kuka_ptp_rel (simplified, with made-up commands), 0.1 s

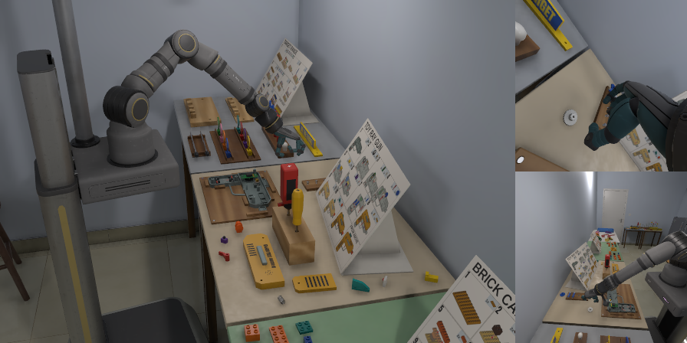R joints -36 57 -34 93 -16 9 50, 590 28 74, -2 -18 -98, 96 -26 2, 28, tips 13 12 91, 13 68 92, 5 37 63. Torso joints 584. Base. Camera -127 -1506 901, 32 83 -46, 93 -37 -1

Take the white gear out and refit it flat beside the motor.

PTP_REL {A1 1.96, A2 0.18, A3 1.55, A4 0.12, A5 1.34, A6 -1.41, A7 0.86}
GRIP(24.3)
SET_thumb({thumb_x 0.1, thumb_y 0.8, thumb_z -1.1})
